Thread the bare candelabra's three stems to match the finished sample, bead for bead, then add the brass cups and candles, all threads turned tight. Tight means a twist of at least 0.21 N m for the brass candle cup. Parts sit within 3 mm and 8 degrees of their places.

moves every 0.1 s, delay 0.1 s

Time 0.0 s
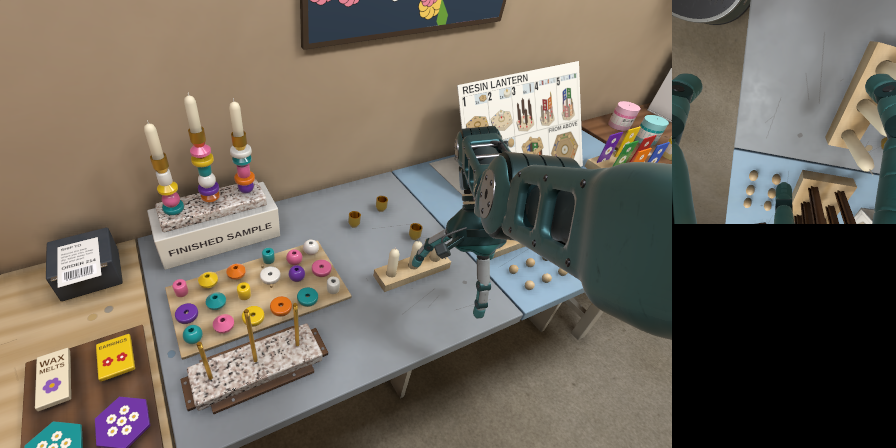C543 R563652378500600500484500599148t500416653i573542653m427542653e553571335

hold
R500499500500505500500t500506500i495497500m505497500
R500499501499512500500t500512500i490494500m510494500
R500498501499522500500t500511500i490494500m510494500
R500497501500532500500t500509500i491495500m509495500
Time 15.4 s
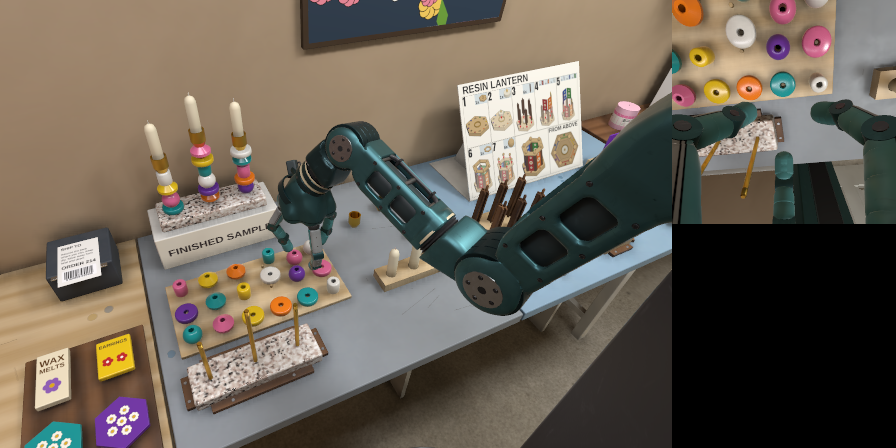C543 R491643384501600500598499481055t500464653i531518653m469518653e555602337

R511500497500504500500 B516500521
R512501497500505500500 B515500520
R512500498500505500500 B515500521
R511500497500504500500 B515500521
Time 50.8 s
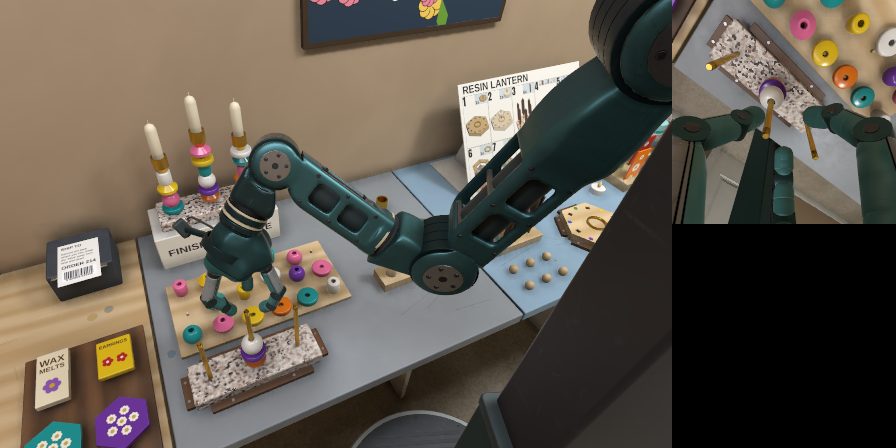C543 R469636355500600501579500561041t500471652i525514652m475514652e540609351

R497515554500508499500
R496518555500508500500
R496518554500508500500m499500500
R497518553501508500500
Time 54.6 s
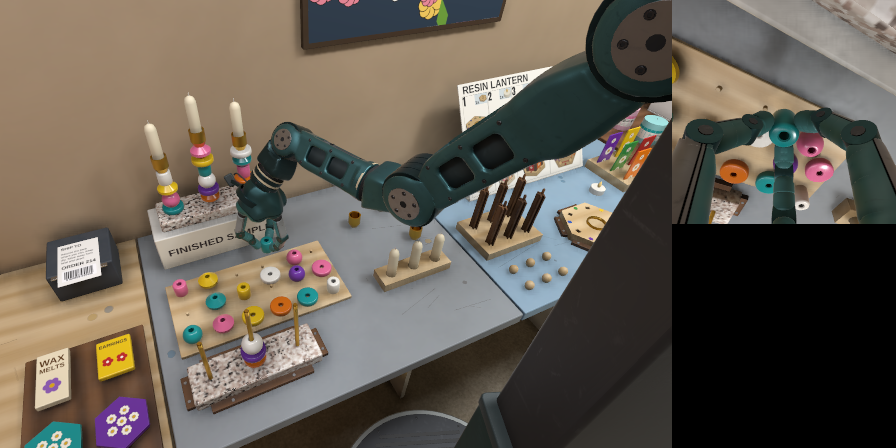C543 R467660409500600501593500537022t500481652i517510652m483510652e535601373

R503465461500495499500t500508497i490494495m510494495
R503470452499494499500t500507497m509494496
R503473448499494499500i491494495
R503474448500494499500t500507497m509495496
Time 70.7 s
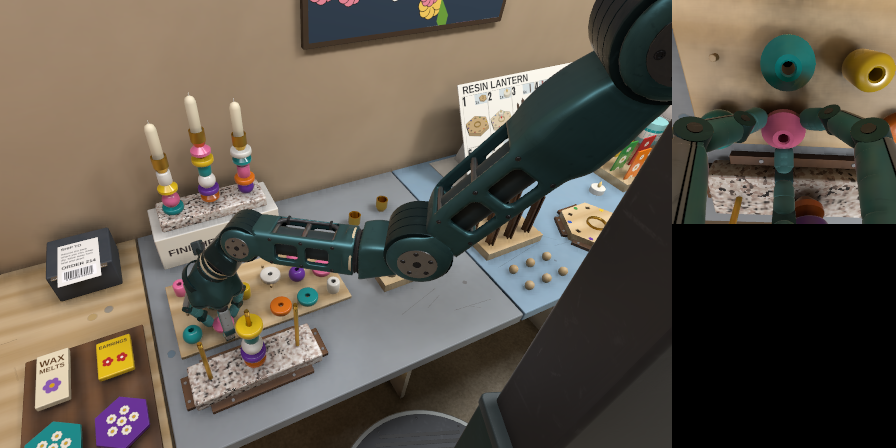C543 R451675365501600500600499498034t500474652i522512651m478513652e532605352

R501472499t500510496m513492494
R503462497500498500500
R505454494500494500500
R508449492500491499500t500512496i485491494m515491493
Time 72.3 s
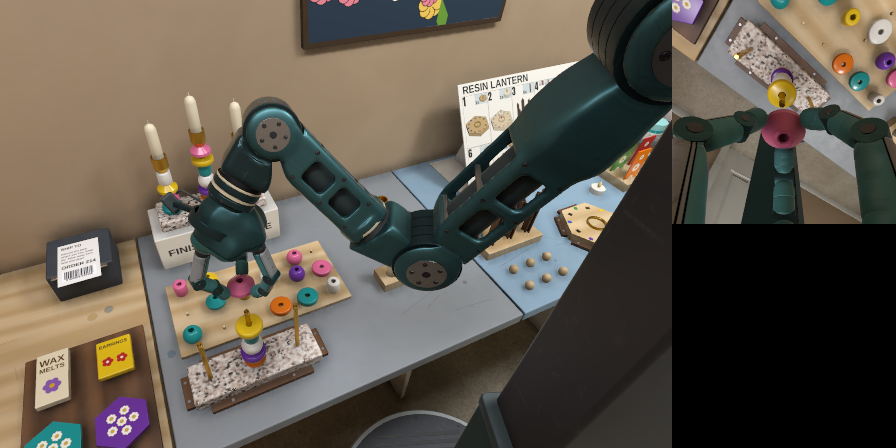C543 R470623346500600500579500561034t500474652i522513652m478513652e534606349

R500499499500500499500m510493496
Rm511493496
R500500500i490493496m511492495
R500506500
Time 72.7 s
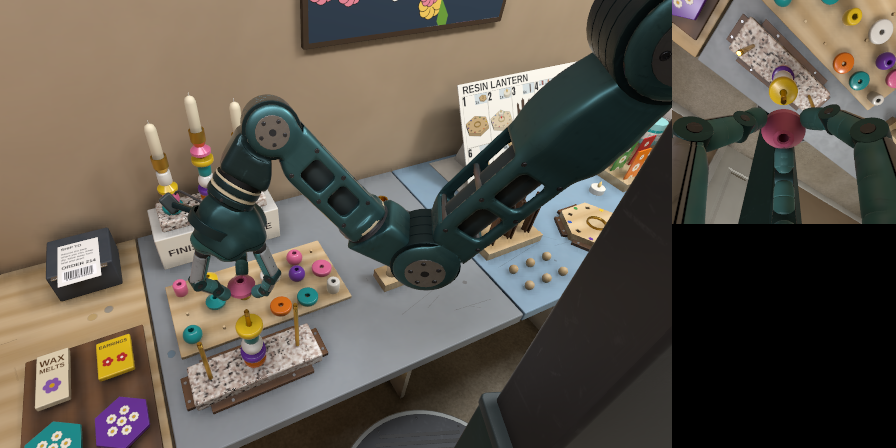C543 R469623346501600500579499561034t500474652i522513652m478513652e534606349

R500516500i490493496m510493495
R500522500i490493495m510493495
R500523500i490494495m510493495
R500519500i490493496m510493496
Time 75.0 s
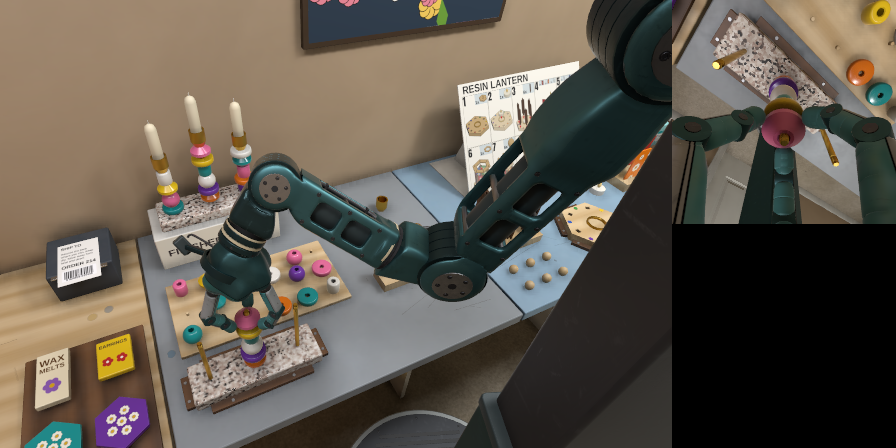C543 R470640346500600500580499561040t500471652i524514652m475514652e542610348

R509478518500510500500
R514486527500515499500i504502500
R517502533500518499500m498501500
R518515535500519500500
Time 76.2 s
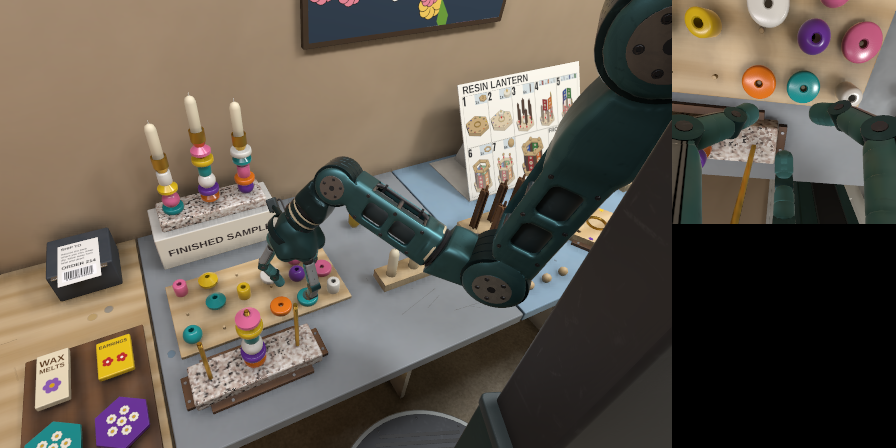C543 R489664381501600499600499496052t500466652i530517652m471517652e563615348

R505523510501506500500
R502513504
R501505501
R500501500
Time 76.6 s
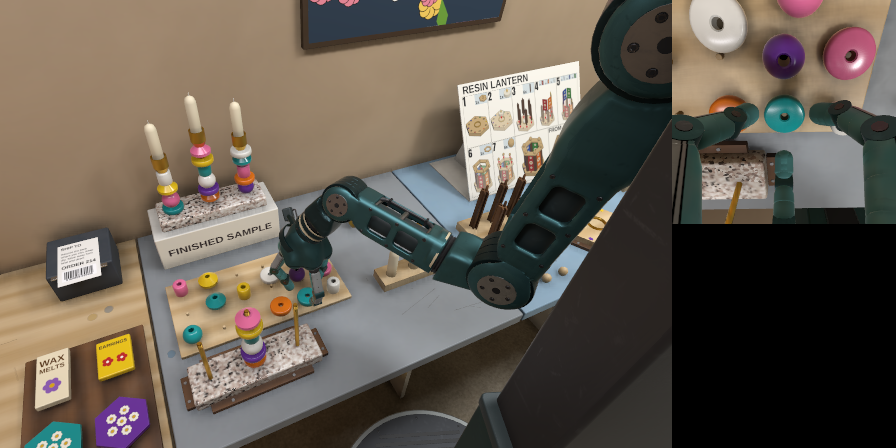C543 R491671384501600499600499491052t500466652i530517652m471517652e564615348

R500500500
hold
R500504500
R500513500
R500516500
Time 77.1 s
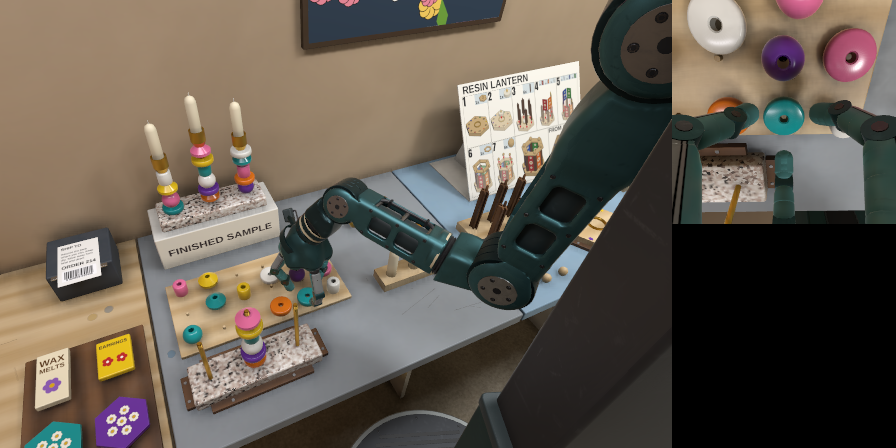C543 R491672384501600500600499491052t500466652i530517652m471517652e564615348

R500513500
R500507501
hold
hold
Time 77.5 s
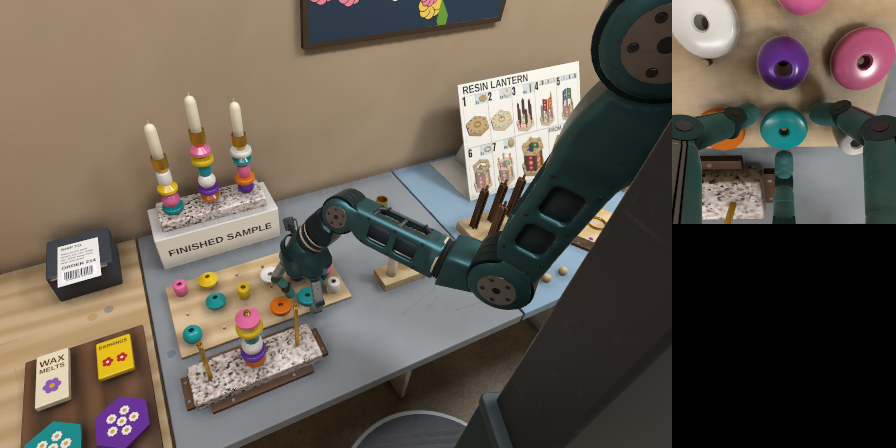C543 R491677384501600499600499491052t500466652i530517652m471517652e564615348

hold
Rt500504500i496498500m504498500
hold
Rt500504500m504498500
Rt500504500i496498500m503498500
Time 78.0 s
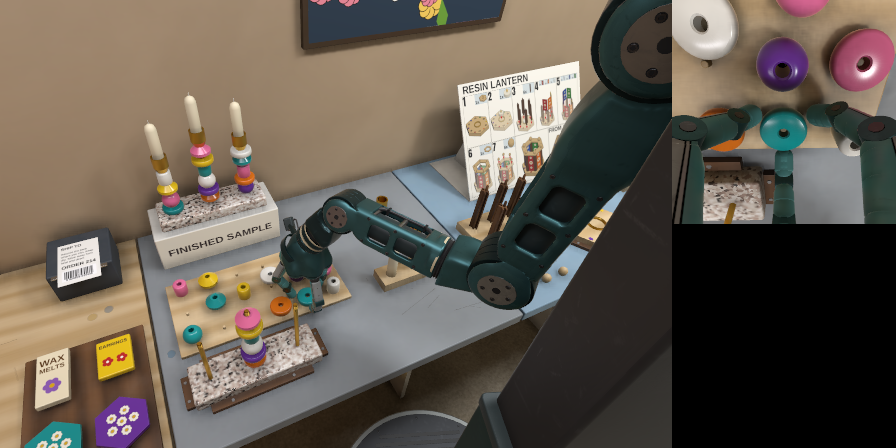C543 R491677384501600500600499491042t500471652i525515652m474515653e564615348

Rt500507498i491495497m509495497
Rt500516494i480488491m521488490
Rt500522490i473485485m528484484
Rt500519492i477487488m524486487
R500495500t500516493i480488490m521488489
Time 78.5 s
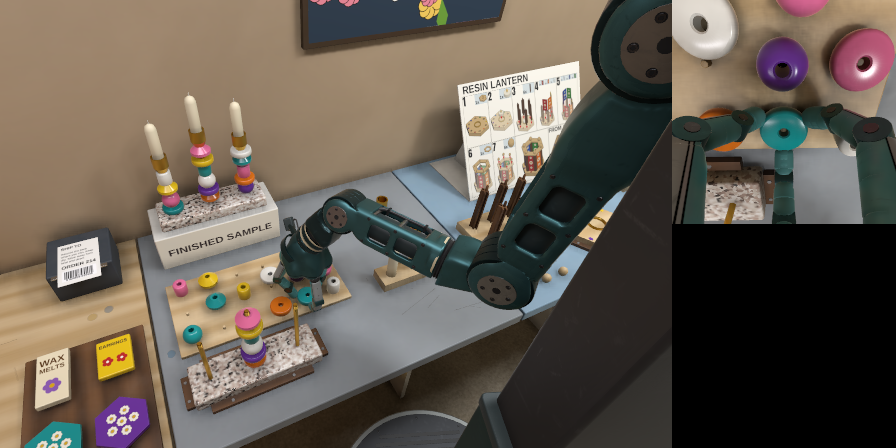C543 R491677384501600500600499491038t500473652i523513651m476514651e564615348

R500485499t500515494i481489491m520489491
R497475496500498500500t500514494i482490491m519489491
R492467490500494500500t500514495i483490492m518489492
R486461483500490500500t500513495m518490492
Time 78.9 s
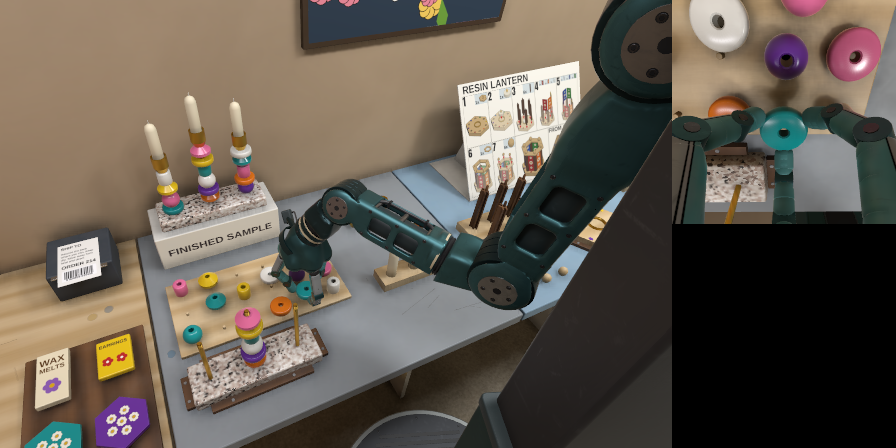C543 R489668382501600500600499495038t500473652i523514651m476514652e563615348

R482459478500487500500i484490492
R480459475500486500500i484491493m517490492
R479459474500485500500
R479462472499484499500
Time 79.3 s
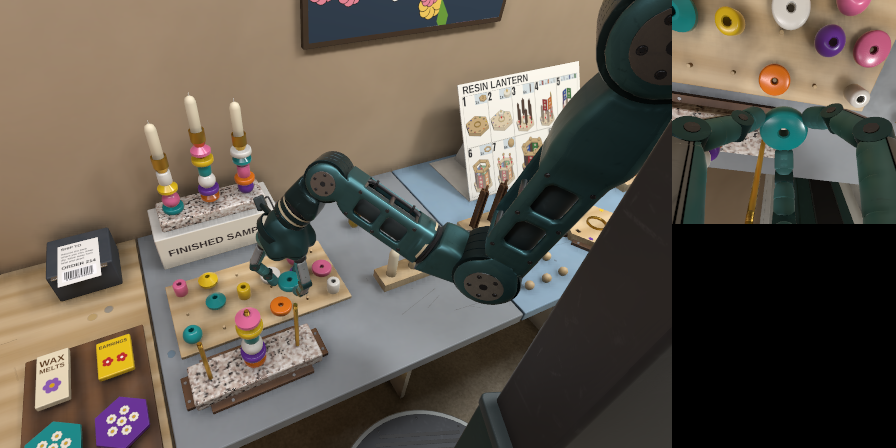C543 R480648371500600501598500517038t500472652i524514651m476514652e556614350

R477468471499482499500
R476472469499481500500
R475475469500482500500
R475477469500482500500
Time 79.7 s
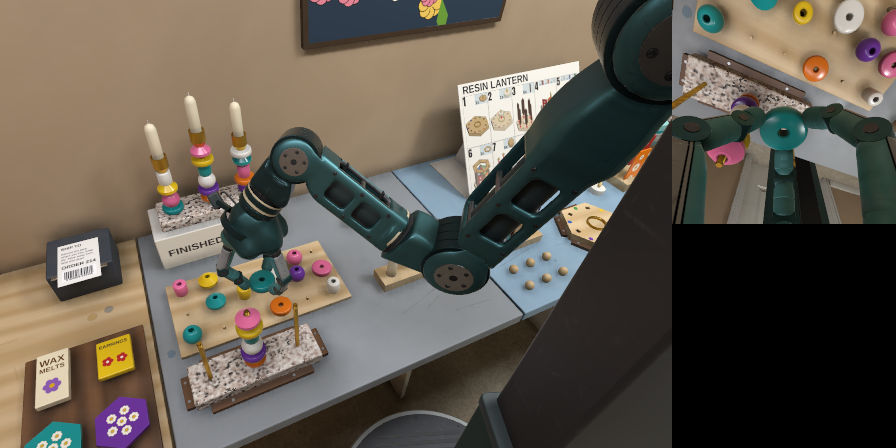C543 R470638360501600501592499540038t500472652i524514651m476514652e543610351

R476480469499482500500
R476486469499482500500
R476494469499482500500
R477500470500482500500
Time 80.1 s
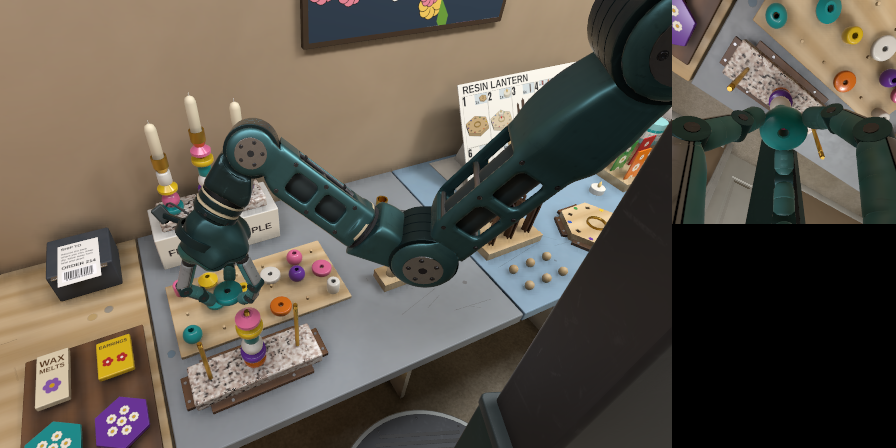C543 R458632345501600501576499565038t500472652i524514651m476514652e531605349

R479502473500484500500
R483501479499488500500
R489501486499492501500t500512495i485491493m516490493
R494500492499495501500m516490493
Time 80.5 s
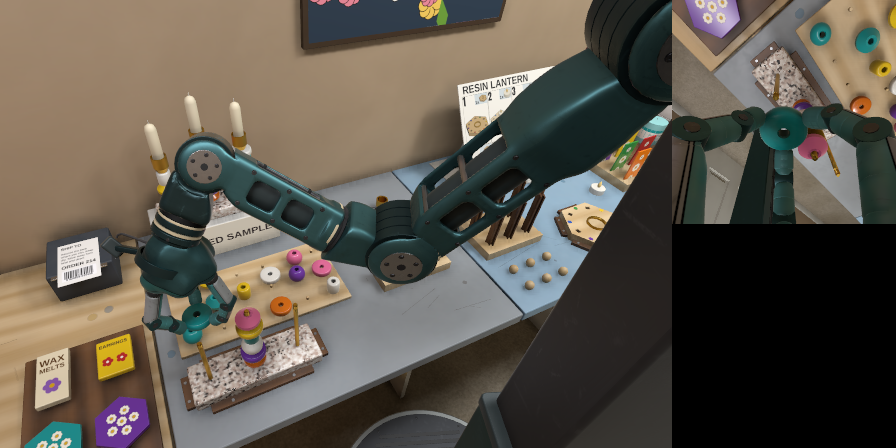C543 R452633337501600501564499577038t500472652i524514651m476514652e524600347

Rm516490493
Rt500513495m516490492
Ri484491493m517489492
R500500500
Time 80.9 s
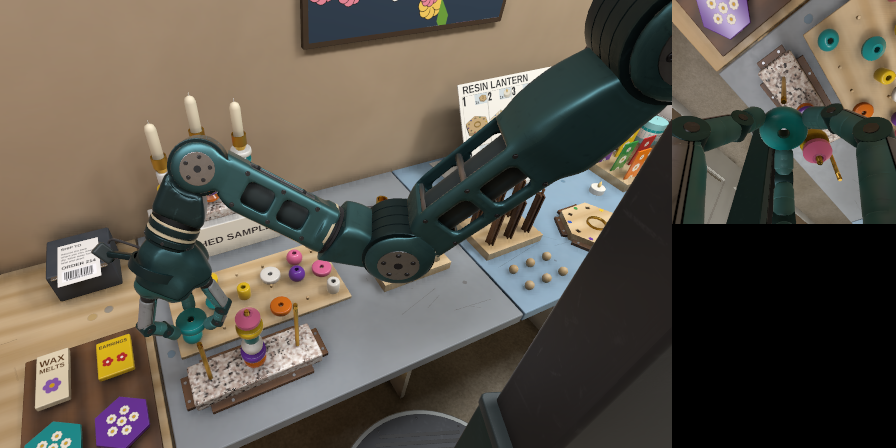C543 R451633337501600500563500577038t500472652i524514651m476514652e523600346

R500507500
R500518500
R501526501
R500526501
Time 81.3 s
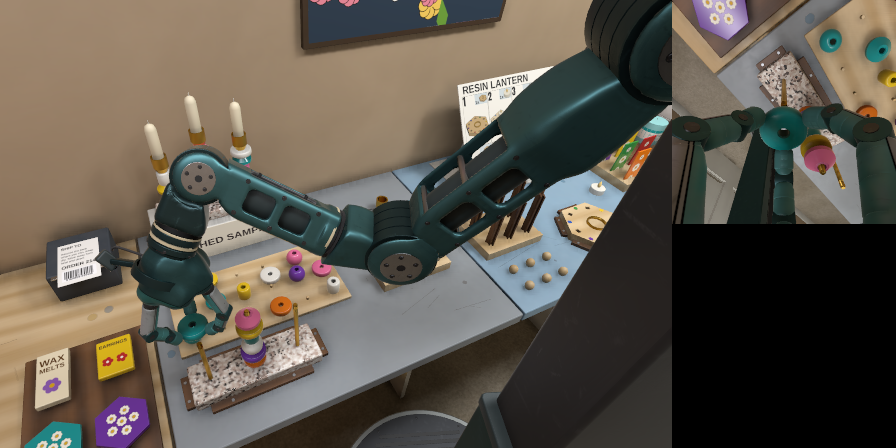C543 R452640337501600500563499577038t500472652i524514651m476514652e525601346

R500521500
R500515500
R500510500
R500508500m516489492
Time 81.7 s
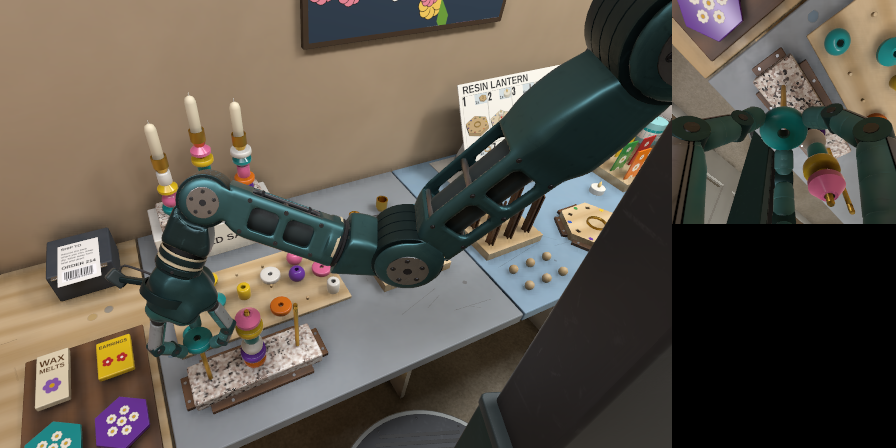C543 R451646337501600500563499577038t500472652i524514651m476514652e527602346

R501512500
R500519500
R500529500
R500539500m516489492
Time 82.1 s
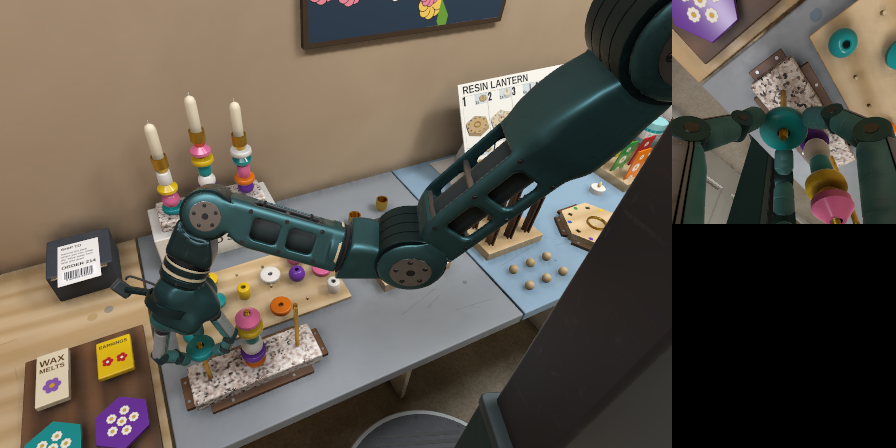C543 R451654337501600500563499577038t500472652i524514651m476514652e528603346

R501541500m516489492
R500534500m516489492
R500524500m516489492
R500514500m516489492
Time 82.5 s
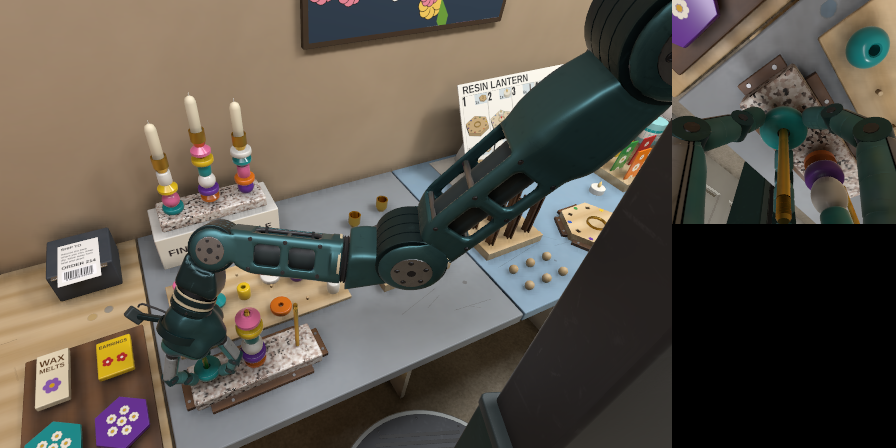C543 R451669337501600500563499577038t500472652i524514651m476514652e528603346

R500507500m516489492
Rm516489492
Rm516489492
Rm516489492
R501500500m516489492
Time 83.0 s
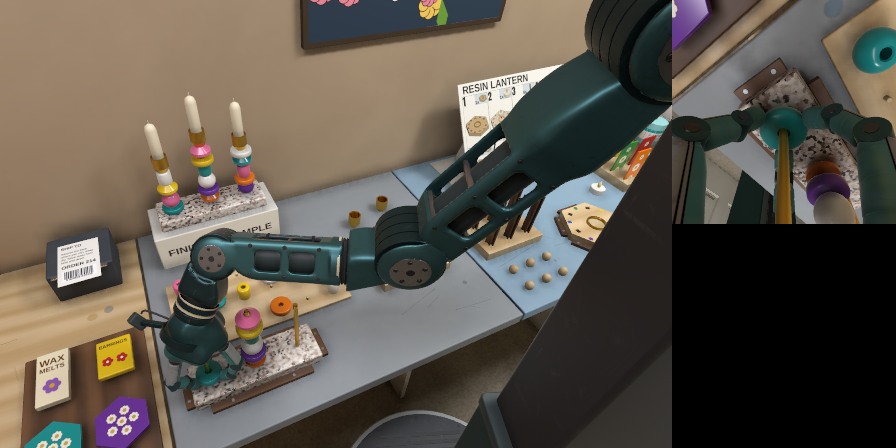C543 R451671337500600500563500577038t500472652i524514651m476514652e527603346

Rt500507498i492495497m508494497
R500499500t500501500i499500500m501500500
Rt500499500i501500500m499500500
R500498500t500498500i501501500m499501500
R500494500i501501500m499501500
R500486500t500498500i502501500m498501500
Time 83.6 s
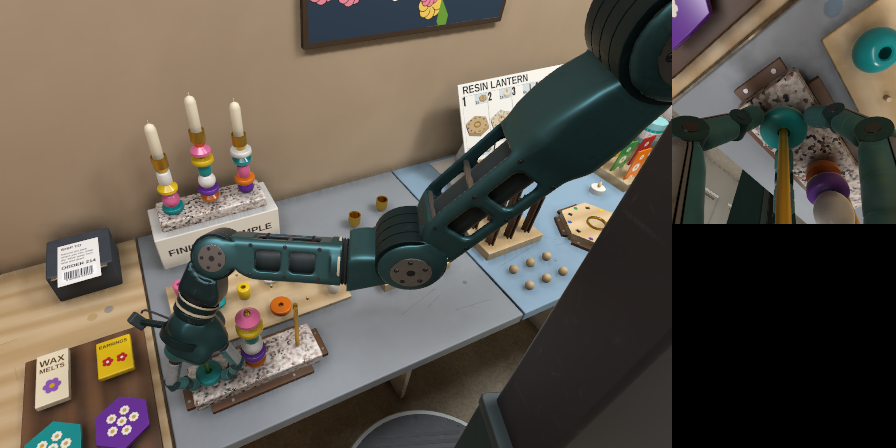C543 R451670337500600500563500577043t500470652i525515652m474515652e528603346

R500476500
R501465500t500498500i502501500m498501500
R501456502t500498500i502501500m498501500
R502451504i502501500
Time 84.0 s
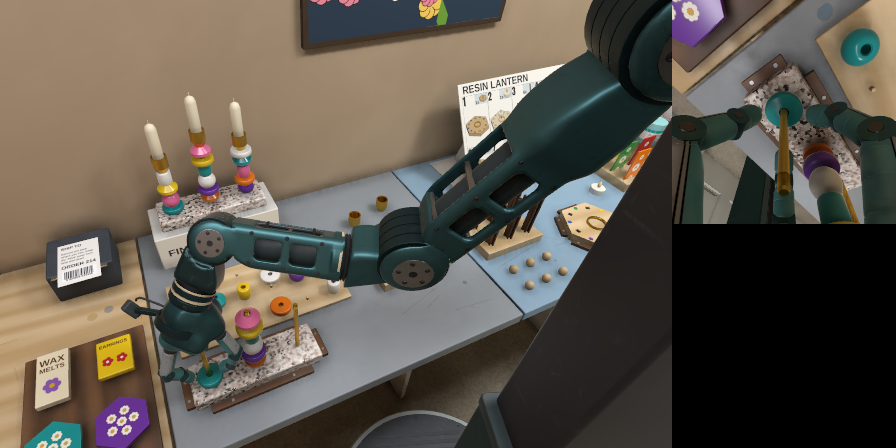C543 R451658337500600500563500577047t500468652i527516652m472516652e528603346

R504451510
R507454519t500499500
R511465530500499499500
R515481539
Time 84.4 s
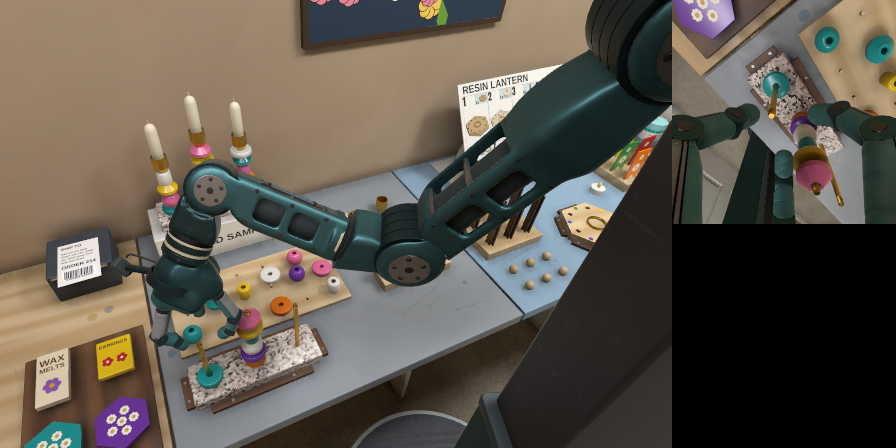C543 R454638343500600500563500577050t500467652i529517652m471517652e527602350

R517499545500499499500
R517514545
R517522544501499499500
R517524544501498500500
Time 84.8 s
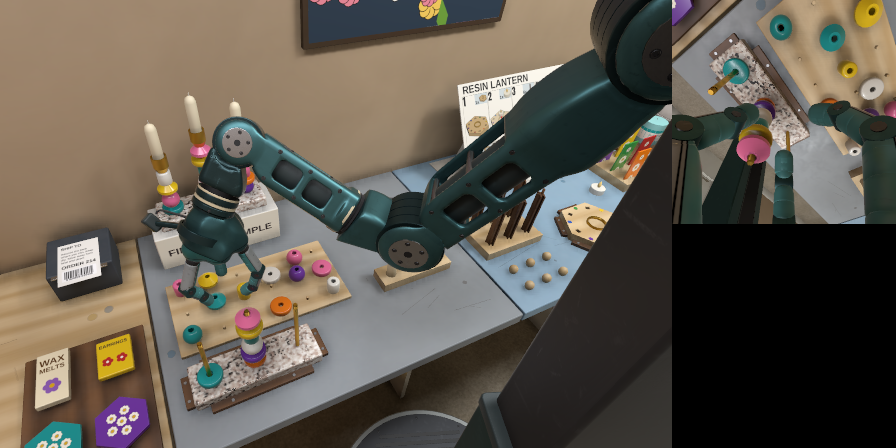C543 R463641363501600500562499578050t500466652i529517652m471517652e532604357

R517524544
R517525544
R517524544
R517524543500499500500
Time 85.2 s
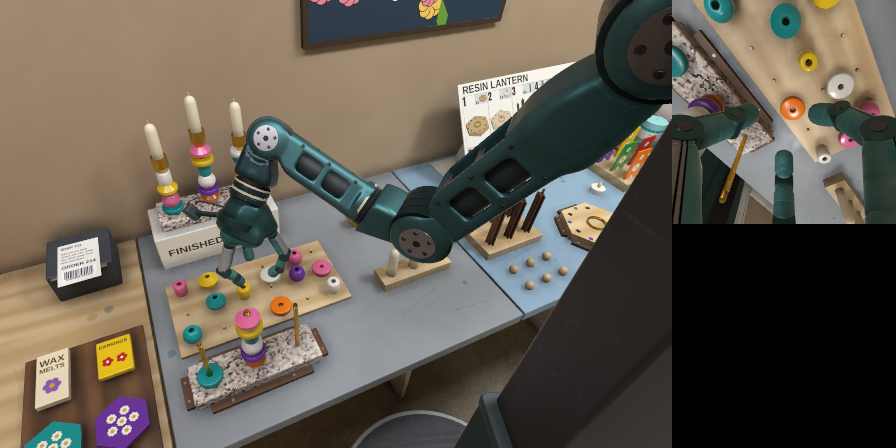C543 R469650379500600500561500579050t500466652i529517652m471517652e537606363

R517524543
R517524544501499499500
R516522542501499499500
R514520537
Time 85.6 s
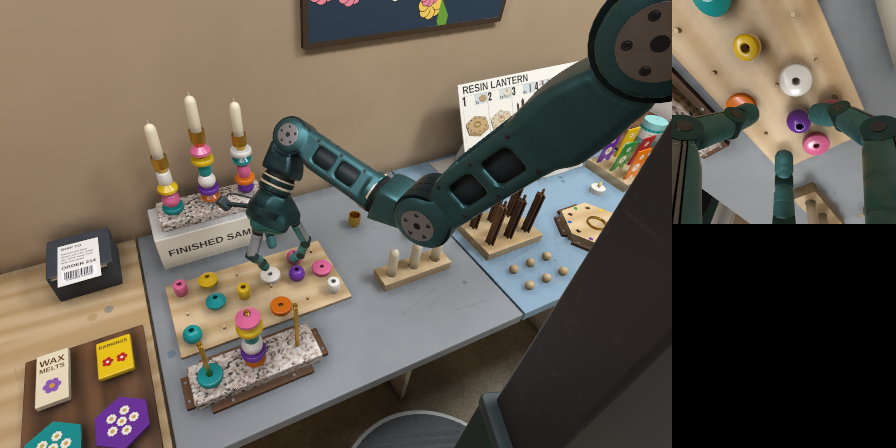C543 R478661399501600500560499580050t500466652i529517652m471517652e539604371

R511516529
R508511520
R504506512501499501500
hold
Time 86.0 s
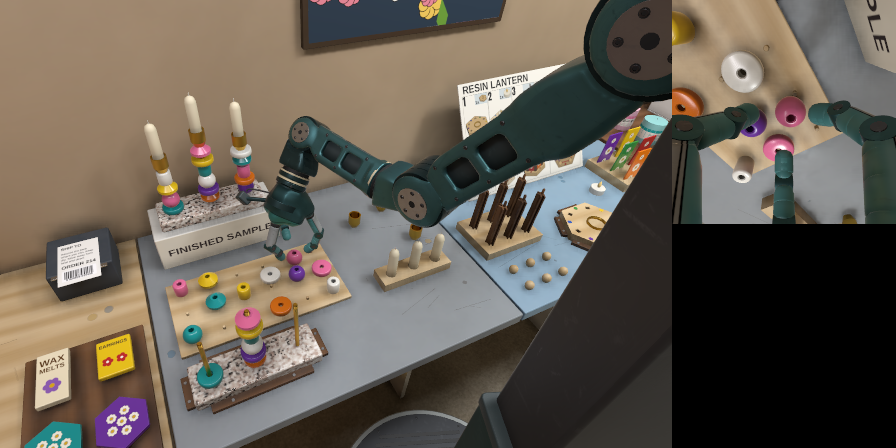C543 R482666409500600500559499581050t500466652i529517652m471517652e539601376

R500500500500500500500
hold
R500500500
hold
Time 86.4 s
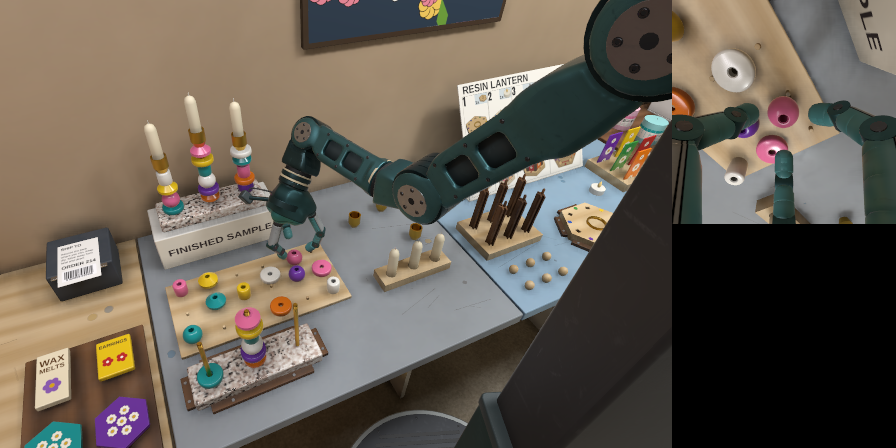C543 R482666409500600500559499581050t500466652i529517652m471517652e539601377

R500504500t500501500i499499500m502499500
R500511499t500506499i492496498m508495498
R500516499t500501500i498499500m502499500
R500517500t500506498i492495497m508495497
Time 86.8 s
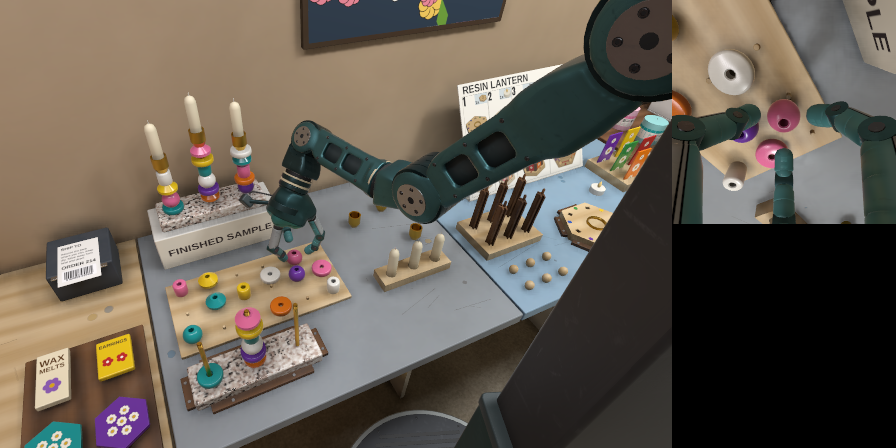C543 R482671409501600500559499581042t500469652i525514651m476514652e538601377

R500514501t500498501i503502501m497502501
R500510500
R500505500
R500502500
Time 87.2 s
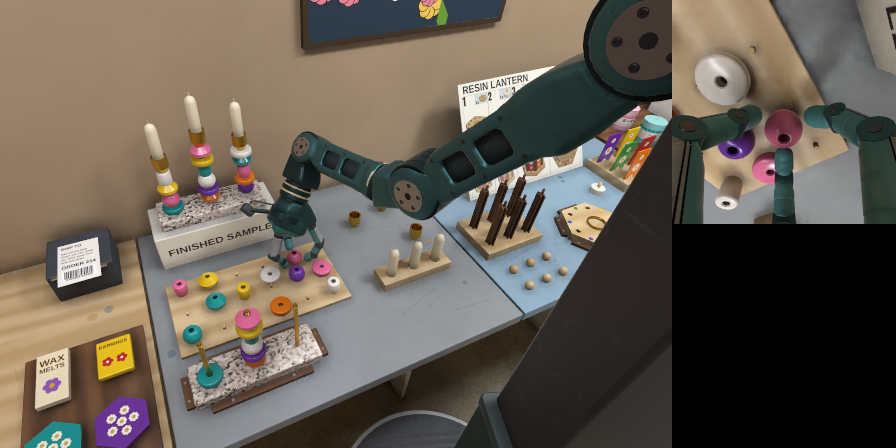C543 R482675409501600500559499581046t500468652i527516652m474515652e537600378

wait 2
Rt500503500i498499500m502499500
Rt500505500i496498500m504498500
Rt500505500
Rt500505500i496498500m504498500
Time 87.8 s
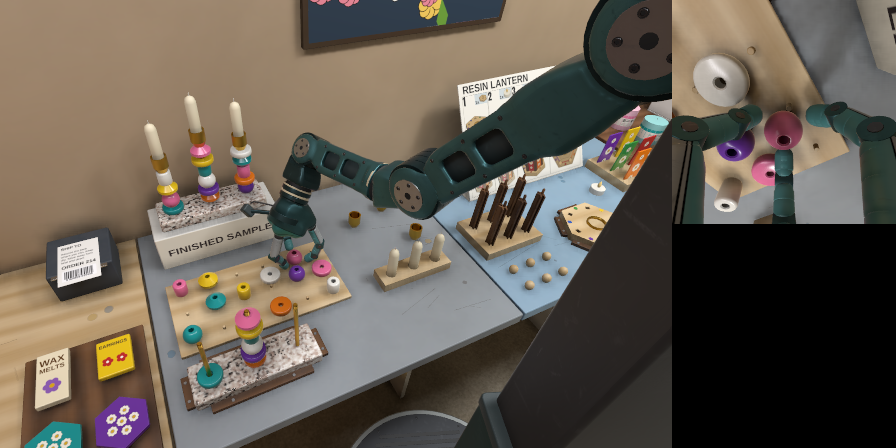C543 R482675409500600501559499581041t500471653i525515652m475514652e537600378

Rt500505500i496498500m504498500
Ri496498500
Rt500503499i497498499m504498499
Rt500507497i491495496m510495496
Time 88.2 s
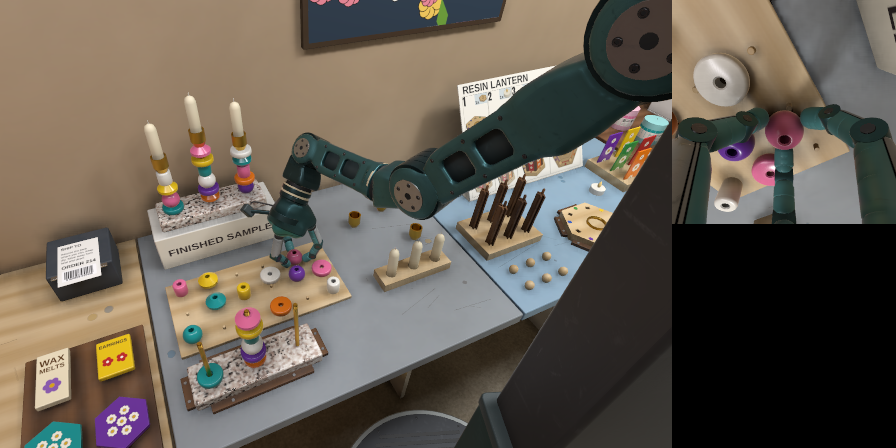C543 R482675409500600500559499581033t500476653i522512652m478513653e537600378

R500498500t500510496i489493495m512493494
R500490500t500508497i490494496m511494495
R499481497i491495496
R495475487m509494496
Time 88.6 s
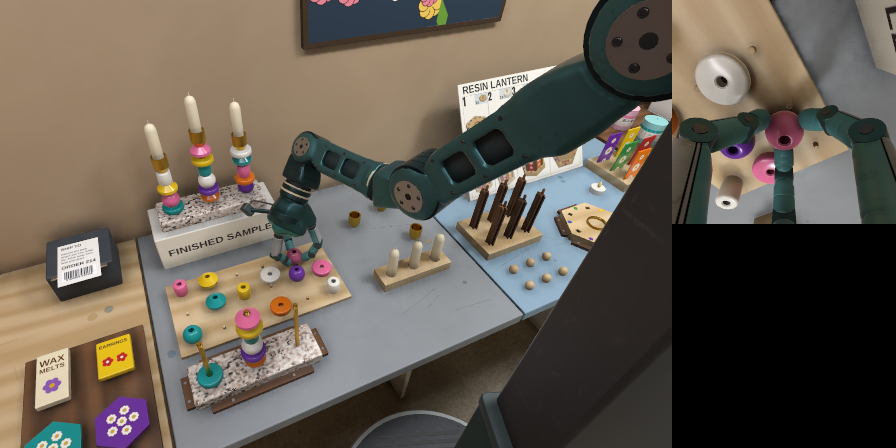C543 R482672409500600501559499581030t500477652i520512652m480512652e538601377

R491472476500501500500t500507497i492495496
R487472466
R484475459500502500500t500508497i490494496m511494495
R483476456t500510496i489493495m512493494
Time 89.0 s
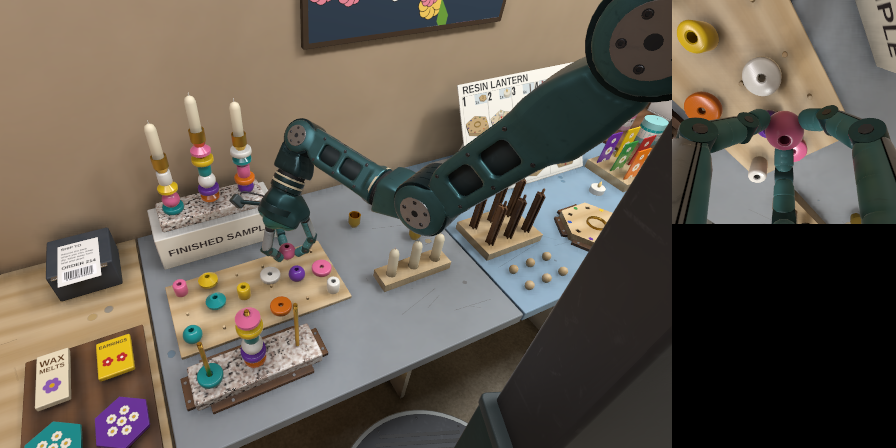C543 R477661398500600501560499580030t500477652i520512651m480512652e539605369

R483476456500502500500i488493495m513492494
R483476457499502500500
R483477457499502500500
R483477456499502500500
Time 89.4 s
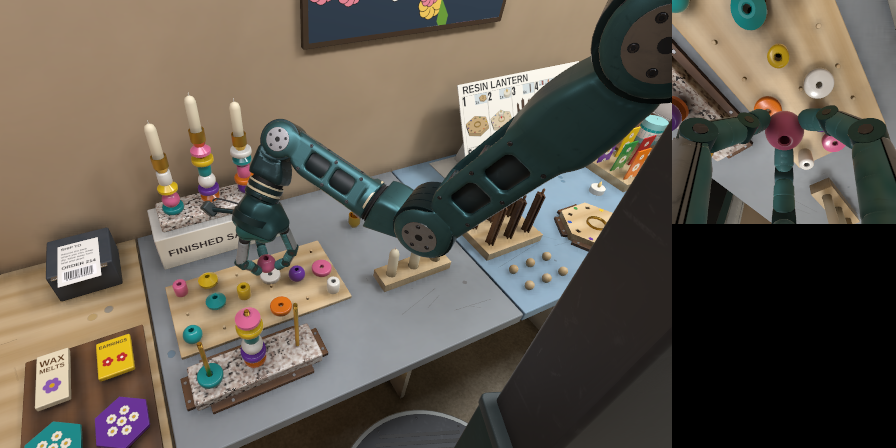C543 R468650377500600501563499578029t500477652i520512652m480512652e537606361

R484477456500502500500
R484476457500502500500
R483476457t500509496i489494495m512493494
R482478456499502500500
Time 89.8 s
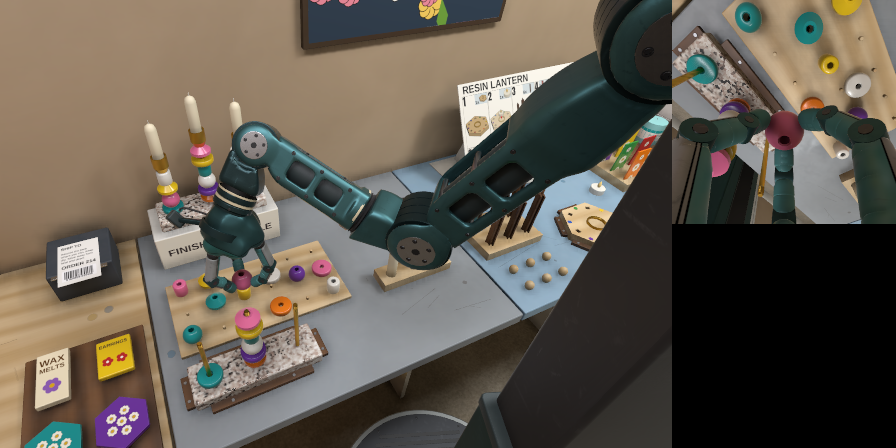C543 R462641361501600501565499576029t500477652i520512652m480512652e531604355

R483481455
R484486459500502500500
R486491464t500510496i488493494m513492494
R489494473
